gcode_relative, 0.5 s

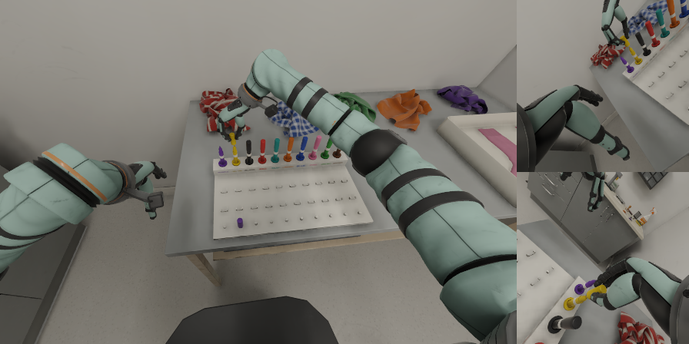R 585 3 157, -1 0 -100, 4 100 -1, 9, tips 13 29 104, 20 49 105, 6 51 105. L 400 171 177, 0 0 -100, -100 0 0, 81, tips 13 10 103, 18 -89 104, 3 -90 105. Base. Camera 153 -9 540, 61 -9 -79, -13 -99 2

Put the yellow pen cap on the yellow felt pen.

T1 G91 G1 X0.6 Y-0.7 Z-12.2 A0.0 B0.0 C0.0 S0.0
T1 M100 (thumb) 0.0 -8.6 3.0
T1 M100 (index) 0.6 3.1 1.1
T1 M100 (middle) 0.2 4.7 2.5
